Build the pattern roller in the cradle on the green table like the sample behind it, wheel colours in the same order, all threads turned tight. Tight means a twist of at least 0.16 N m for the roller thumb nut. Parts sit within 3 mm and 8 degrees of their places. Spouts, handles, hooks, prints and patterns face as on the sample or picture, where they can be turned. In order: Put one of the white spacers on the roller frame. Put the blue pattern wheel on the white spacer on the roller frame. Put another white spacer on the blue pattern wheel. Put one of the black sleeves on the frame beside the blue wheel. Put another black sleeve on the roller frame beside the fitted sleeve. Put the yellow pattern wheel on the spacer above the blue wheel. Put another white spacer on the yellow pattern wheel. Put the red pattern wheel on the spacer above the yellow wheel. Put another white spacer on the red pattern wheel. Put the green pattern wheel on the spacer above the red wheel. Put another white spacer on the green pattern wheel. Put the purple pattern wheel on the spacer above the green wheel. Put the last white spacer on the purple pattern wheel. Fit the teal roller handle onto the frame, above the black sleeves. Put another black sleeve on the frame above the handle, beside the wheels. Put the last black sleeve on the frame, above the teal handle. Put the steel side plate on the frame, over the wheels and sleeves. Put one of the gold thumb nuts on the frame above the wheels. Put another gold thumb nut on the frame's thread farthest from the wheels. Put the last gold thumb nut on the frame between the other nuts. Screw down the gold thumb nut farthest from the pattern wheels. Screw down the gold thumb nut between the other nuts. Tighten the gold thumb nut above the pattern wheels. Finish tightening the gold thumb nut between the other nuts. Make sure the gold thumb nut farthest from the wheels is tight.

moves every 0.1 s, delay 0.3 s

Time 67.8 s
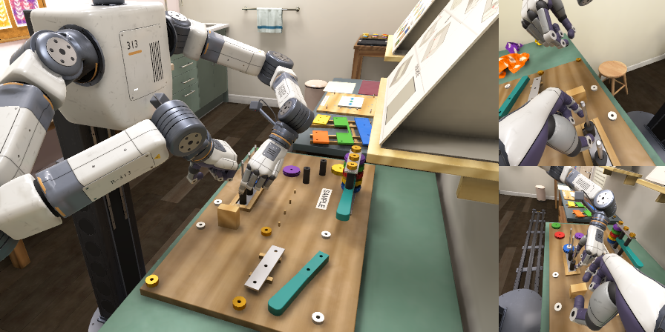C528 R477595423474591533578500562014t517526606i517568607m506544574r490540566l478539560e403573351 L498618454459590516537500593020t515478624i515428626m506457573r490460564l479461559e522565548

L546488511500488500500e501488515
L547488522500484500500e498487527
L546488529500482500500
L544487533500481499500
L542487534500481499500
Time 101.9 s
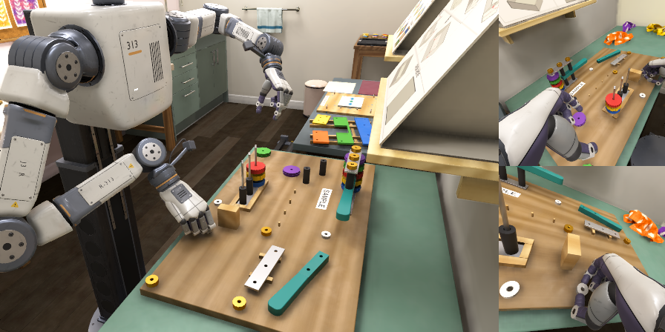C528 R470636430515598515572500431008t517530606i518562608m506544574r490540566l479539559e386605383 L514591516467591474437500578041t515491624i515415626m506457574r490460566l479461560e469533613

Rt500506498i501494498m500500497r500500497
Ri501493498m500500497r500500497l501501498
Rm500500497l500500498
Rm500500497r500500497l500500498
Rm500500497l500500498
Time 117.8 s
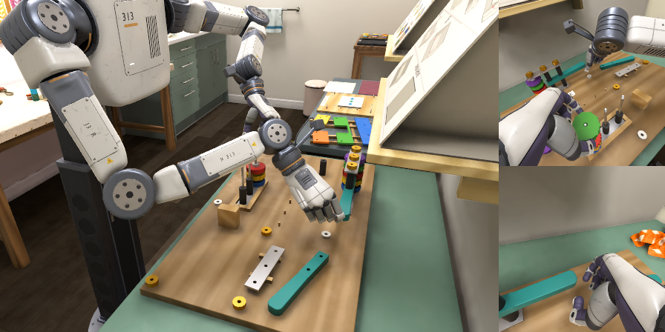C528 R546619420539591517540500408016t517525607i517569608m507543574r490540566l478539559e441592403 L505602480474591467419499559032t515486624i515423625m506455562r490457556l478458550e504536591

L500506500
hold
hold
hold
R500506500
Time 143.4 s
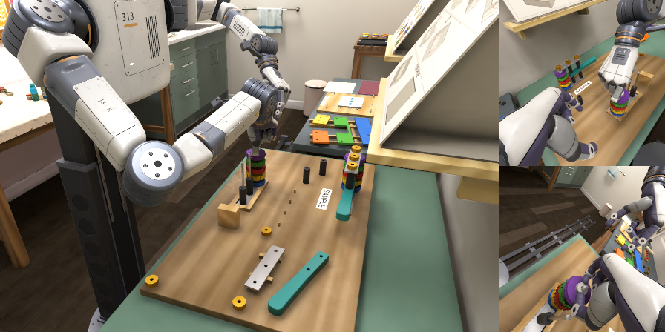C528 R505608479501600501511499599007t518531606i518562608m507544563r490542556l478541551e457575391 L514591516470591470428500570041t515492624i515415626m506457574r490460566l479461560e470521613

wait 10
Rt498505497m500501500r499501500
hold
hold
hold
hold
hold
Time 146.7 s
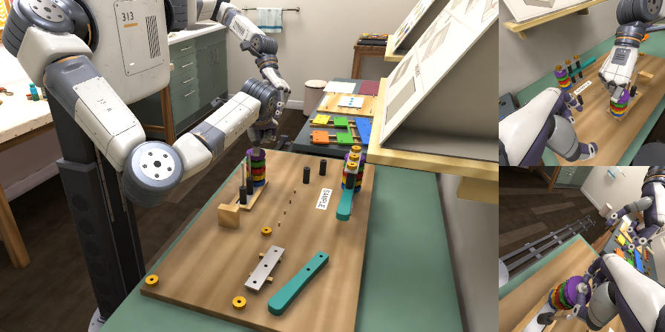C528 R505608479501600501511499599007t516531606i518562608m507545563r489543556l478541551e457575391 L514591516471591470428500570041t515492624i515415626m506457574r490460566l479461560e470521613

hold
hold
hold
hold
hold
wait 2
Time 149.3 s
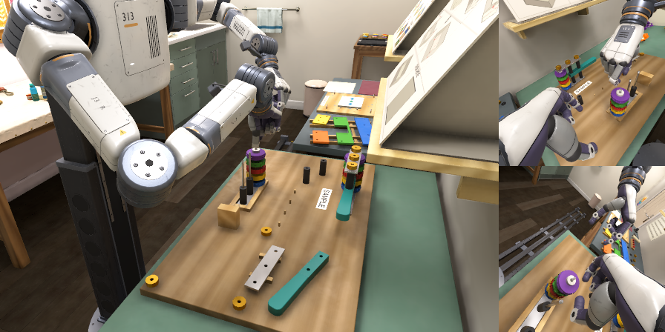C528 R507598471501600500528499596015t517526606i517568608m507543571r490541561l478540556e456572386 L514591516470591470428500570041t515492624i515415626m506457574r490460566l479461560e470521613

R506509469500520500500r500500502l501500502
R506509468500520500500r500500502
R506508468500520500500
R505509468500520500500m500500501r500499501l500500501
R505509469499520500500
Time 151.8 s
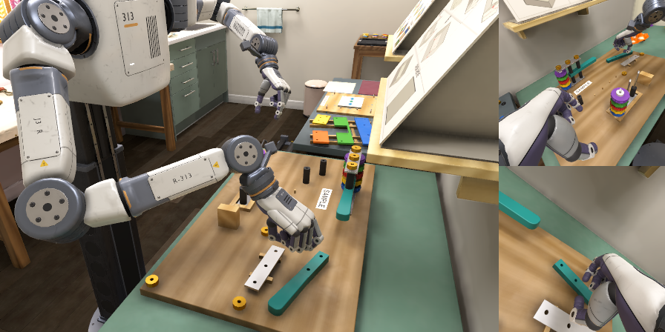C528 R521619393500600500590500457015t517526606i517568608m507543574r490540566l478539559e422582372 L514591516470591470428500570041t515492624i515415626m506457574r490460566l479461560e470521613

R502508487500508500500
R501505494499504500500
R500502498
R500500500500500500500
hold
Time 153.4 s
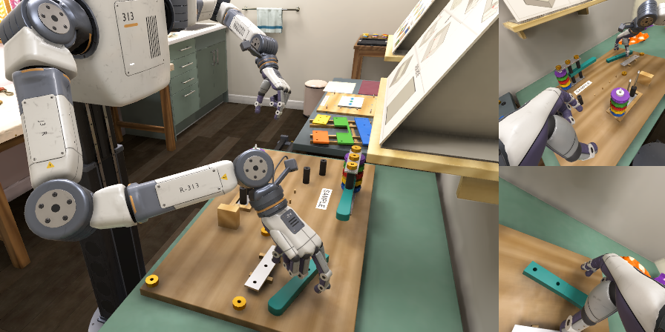C528 R523624381500600500576500435096t517489623i523601626m506599626r490540566l478539559e424583375 L514591516470591470428500570041t515492624i515415626m506457574r490460566l479461560e470521613

Rt500513501m500487500
Rt500513501i500489500m500487501
Ri500490499m500488500
Ri500488500m500488500
Rt500502498i500488500m500488500
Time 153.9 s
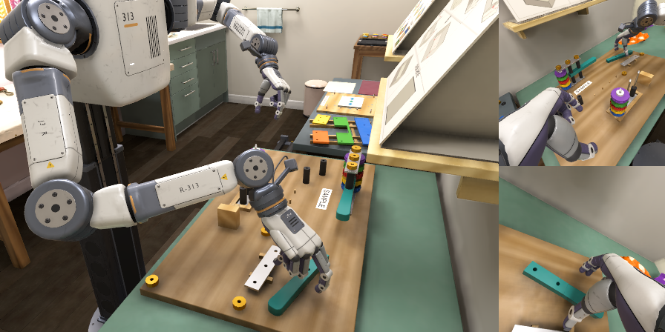C528 R523624381500600500576500435080t515498624i523592625m506594625r490540566l478539559e424583375 L514591516470591470428500570041t515492624i515415626m506457574r490460566l479461560e470521613

Rt500508499i500495500m500490500
Rt500510500i500495500m500495500
Rt500511500i500496500m500497500
Rt500501500i500498500m500498500
Rt500504499i500496499m500496499r500500499l501500499
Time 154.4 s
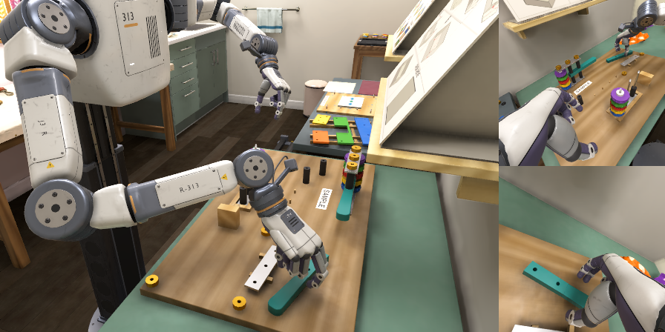C528 R523624381500600500576500435054t515508624i523579625m506576625r490540566l478539559e424583375 L514591516470591470428500570041t515492624i515415626m506457574r490460566l479461560e470521613

Rt500504500i500499500m500499500r500500501l501500500
hold
Rt500502500m500500501r500500501
Rt500506499i500496500m500497499r500500498l500500499
Rt500501500i500499500m500501500r500500499l500499500
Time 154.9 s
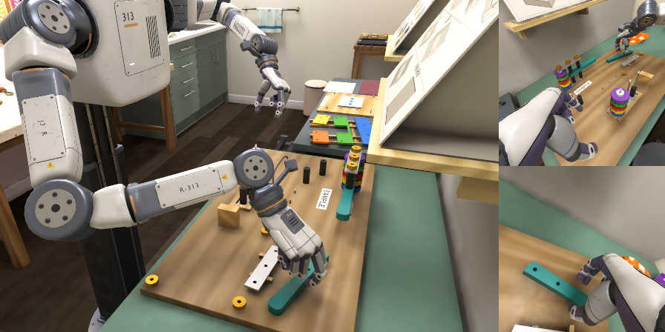C528 R523624381500600500576500435042t515516624i523574625m506573625r490540565l479539559e424583375 L514591516470591470428500570041t515492624i515415626m506457574r490460566l479461560e470521613

hold
Ri500502500r500500501l500500501
R500501500
hold
R500501500
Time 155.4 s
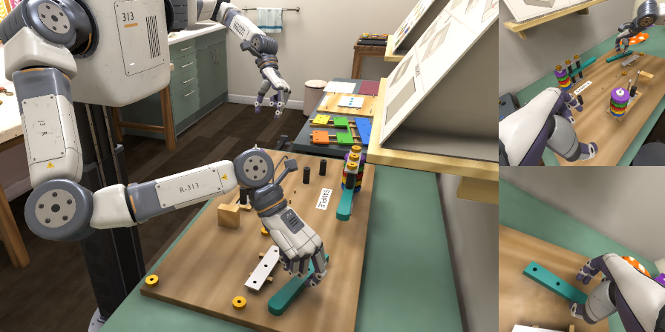C528 R523624381500600500576500435038t515520624i523573625m506574625r490540565l479539559e424583375 L514591516470591470428500570041t515492624i515415626m506457574r490460566l479461560e470521613

R500501500
R500502500
R500503500
R500503500
R500503500
R500504500
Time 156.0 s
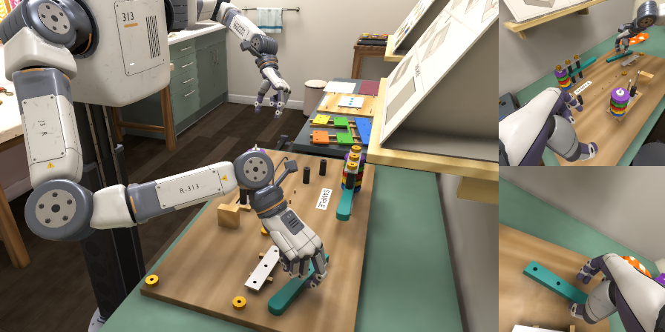C528 R523625381500600500576500435040t515519624i523574625m506574625r490540566l479539560e424583375 L514591516470591470428500570041t515492624i515415626m506457574r490460566l479461560e470521613

R500504500
R500504500
R500505500
R500505500
R500505500
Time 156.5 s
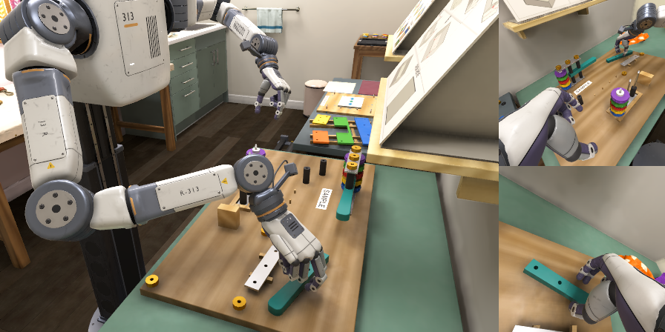C528 R523626381500600500576500435040t515519624i523574625m506574625r490540566l479539560e424584375 L514591516470591470428500570041t515492624i515415626m506457574r490460566l479461560e470521613

R500505500
R500505500
R500504500
R500503500
R500502500
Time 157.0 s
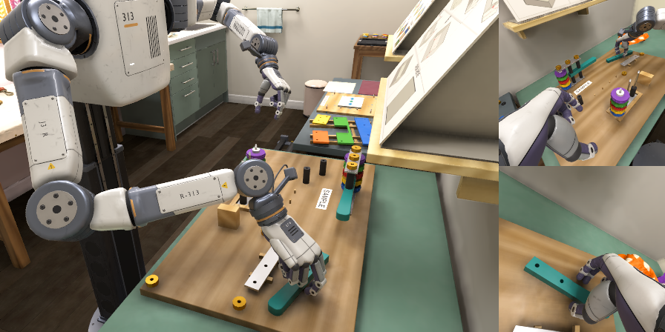C528 R523629381500600500576500435040t515519624i523574625m506574625r490540566l479539560e423584376 L514591516470591470428500570041t515492624i515415626m506457574r490460566l479461560e470521613

R500502500
hold
hold
hold
Rt500505500i500496500m500495500
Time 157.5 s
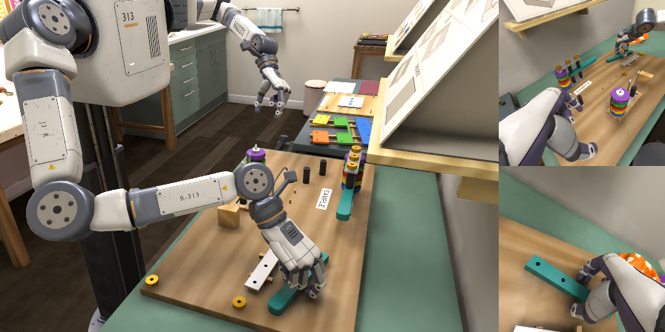C528 R523631381500600500576500435040t515519624i523574625m506574625r490540566l479539560e423585376 L514591516470591470428500570041t515492624i515415626m506457574r490460566l479461560e470521613

hold
Rt500505500i500496500m500495500
Rt500504500i500496500m500495500
Rt500504500i500496500m500495500
Rt500504500i500496500m500495500
Rt500504500i500496500m500495500
Rt500499500i500496500m500499500
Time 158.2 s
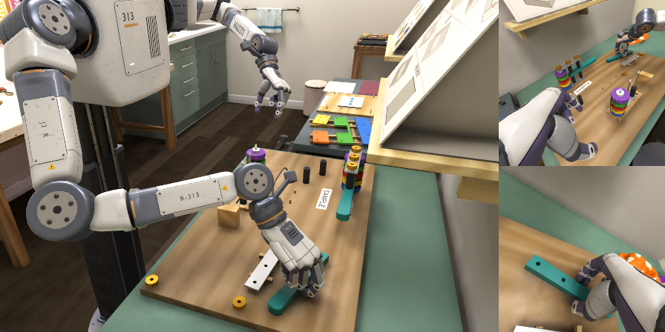C528 R523631381500600500576500435029t515525624i523569625m506569625r490540566l479539560e423585376 L514591516470591470428500570041t515492624i515415626m506457574r490460566l479461560e470521613

Rt500499500i500496500
Ri500495500
Rt500507499i500499500m500497499
Rt501515496i499496498m500493497r500500498l500500498
Rt502522493i499493497m499490496r500500497l501500497
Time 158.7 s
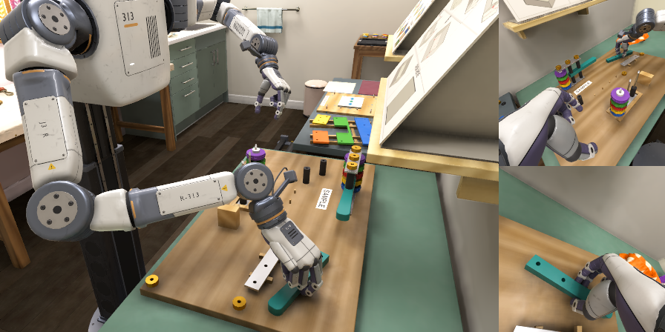C528 R523630381500600500576500435023t515526625i524564625m507565626r490540566l479539560e423585376 L514591516470591470428500570041t515492624i515415626m506457574r490460566l479461560e470521613

Rt502521493i499491497m499490496
Rm499489496r500500497l501501497
Rt501519494r500500497
Ri498490497l501500498
Rr500500497l500500498
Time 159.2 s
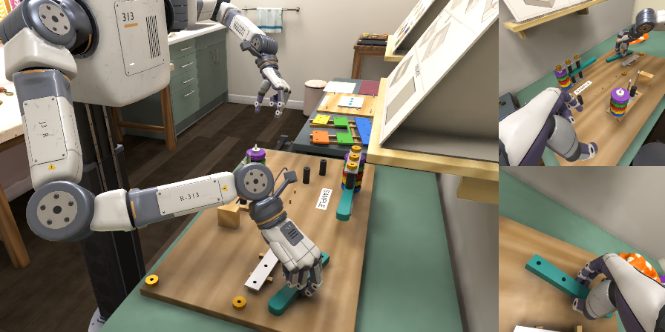C528 R523631381500600500576500435020t515529624i524563625m506564625r490540564l479539557e423585376 L514591516470591470428500570041t515492624i515415626m506457574r490460566l479461560e470521613

hold
Rr500501497l500500498
R500498500
R500495500r500501498l500501498e501496496
R500489500
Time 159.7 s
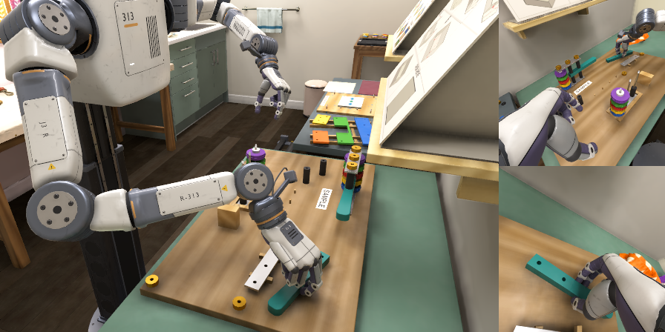C528 R523631381500600500576500435020t515529624i523563625m506564625r490540559l479540554e423585376 L514591516470591470428500570041t515492624i515415626m506457574r490460566l479461560e470521613

R500485500
R500487500r500501499l500501499
R500493500
R500498500
Rr499501499
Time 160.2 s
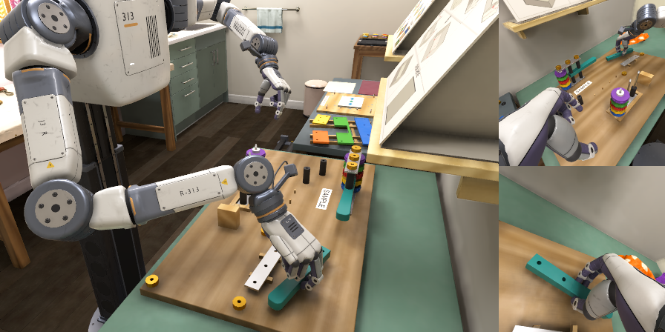C528 R523626381500600500576500435020t515529624i523563625m506564625r490541557l478541552e424583375 L514591516470591470428500570041t515492624i515415626m506457574r490460566l479461560e470521613

hold
R500498501 L501499499t500493500i499506500
R499490503 L505496494500501500500t500488500i499511500
R497482507500499500500 L511494488500502500500t500488500i500511500
R493476515500497500500 L516497482500504500500t500490500i500511500
R488474525500496500500 L519505478500505500500t500498500i500506500
R484473536500495500500 L522516475500506500500t500498500
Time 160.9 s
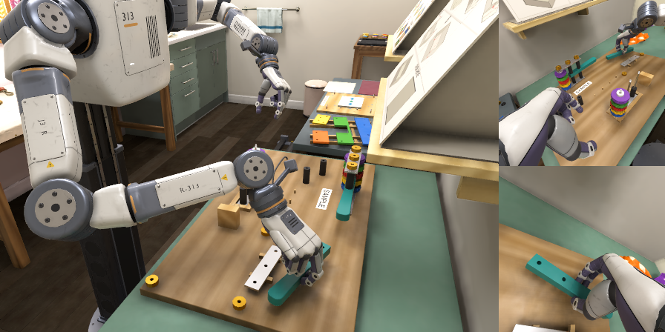C528 R523624381500600500576500435020t515529624i523563625m506564625r489542556l478542551e424583374 L515590515470591470428500570033t515486624i515420626m506457574r490460566l479461560e471521613

R481472543500494501500 L525524473500506500500t500501500i500503500e549503472
R479472545500493501500 L526530471500507500500t501495499i501507498m500500499r500500499l500500499e549502468
R479471545500492501500 L528532470500507499500t501500500i500501500m499500500r500500501l501500500
R479472544501493500500 L527533469500507499500t500498500l500500501
R480472545501493500500e515503510 L526532470500506500500m500500501r500500501l500500501
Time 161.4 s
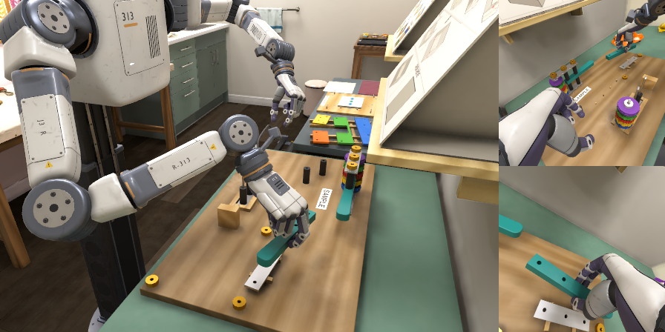C528 R518612393501600500580499440020t515529624i523563625m506564625r489542556l478542551e424583374 L524593505468591472434499575021t515479624i515429626m506457574r490460566l479461560e490522604

R479471546500493500500e520502512 L523530473500506500500
R480472544500493501500 L520525478500505499500
R483476537500494501500 L514517485500503499500
R486480532500495501500e525491504 L508510491500502499500
R488482530500495500500e537464480 L505506494
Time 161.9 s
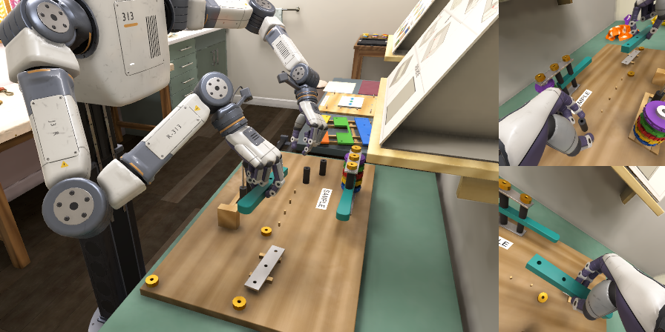C528 R506596418501600500587499451019t515529624i523563625m506564625r489542556l478542551e429585379 L538611489464590477445499583018t515476624i515431626m506457574r490460567l479461560e510529585

R487485530501496500500e545445468
R486490529501496501500e545442475 L502502498500500500500
R486500528500496501500e535457490
R487510526500496501500e525472499 L500500501
R490522519t500519495r500501500e512486500
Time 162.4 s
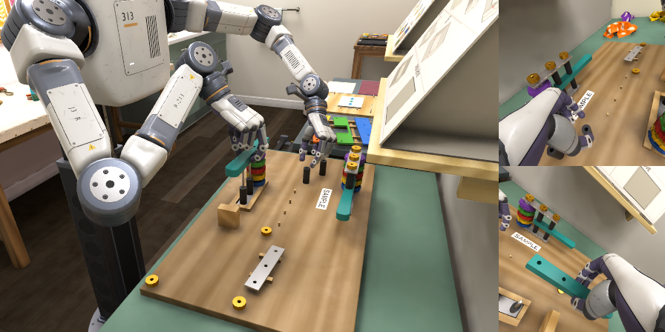C528 R498586435501600500591499459019t515529624i523563625m506564625r489542556l478542551e445574376 L542616484464591479448499585018t515476624i515431626m506457574r490460567l479461560e514534578

R495530511501498501500e500499499
R498529504e494505499
R499520501
R500504500
R500491500
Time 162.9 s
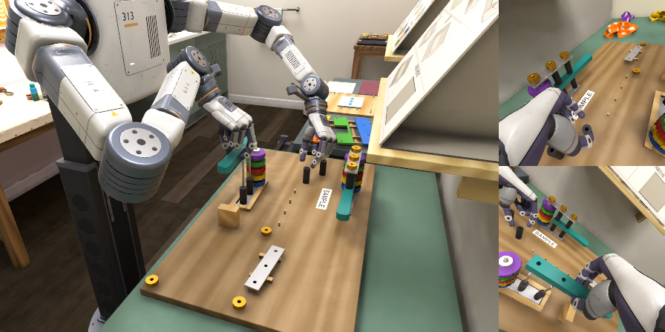C528 R493592446500600500593500464020t515528624i523563625m506563625r490543556l478542551e456561374 L543616484464591478448500585018t515476624i515431626m506457574r490460567l479461560e514534578

R500489501
hold
hold
hold
R501502500500501500500
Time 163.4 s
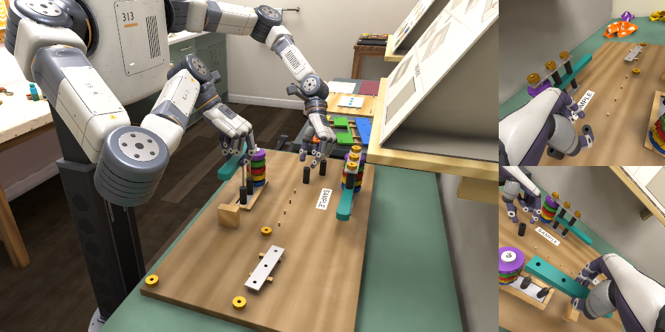C528 R492595446500600500594500465020t514528625i523563625m506563625r490543556l478542551e455562374 L543616484464591478448499585018t515476624i515431626m506457574r490460567l479461560e514534578

R501505500500502500500
R501506500
R501506500
R500506500
R500507500
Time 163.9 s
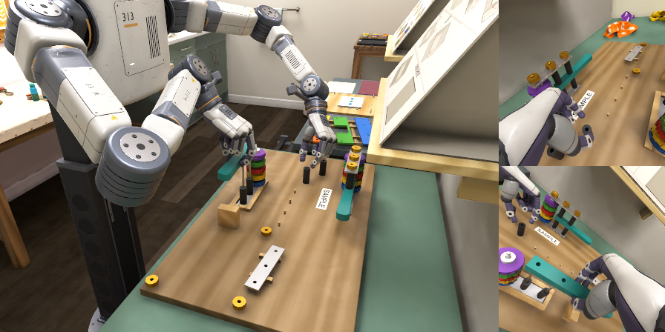C528 R493596446500600500593500463020t514528625i523563625m506563625r490543556l478542551e455563374 L543616484464591479448499585018t515476624i515431626m506457574r490460567l479461560e514534578

hold
hold
hold
R499500499
hold
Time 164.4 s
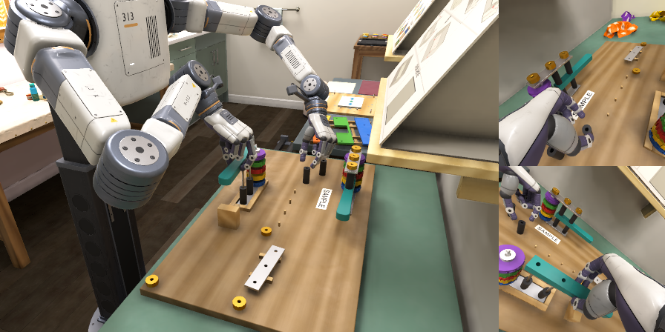C528 R493598446500600500593500463020t514528625i523563625m506563625r490543556l478542551e454564375 L543616484464591479448499585018t515476624i515431626m506457574r490460567l479461560e514534578

R499501499
R500503499
R500504500
R500504500
hold
hold
